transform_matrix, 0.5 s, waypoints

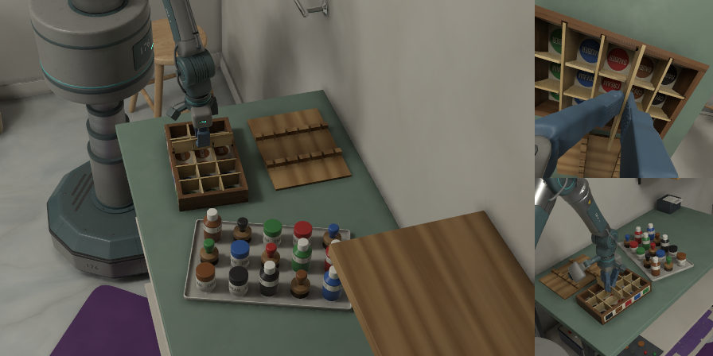R 457 -343 73, 3 4 -100, -47 88 2, 3. Base. Camera 953 -1712 1432, -16 68 -72, 96 26 4
matrix: -0.883 -0.468 0.032 0.457 -0.467 0.884 0.037 -0.343 -0.046 0.017 -0.999 0.073; gripper: 0.003
base: 0.000 0.000 0.000

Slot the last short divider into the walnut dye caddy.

matrix: -0.883 -0.468 0.034 0.455 -0.467 0.883 0.036 -0.343 -0.046 0.016 -0.999 0.053; gripper: 0.000
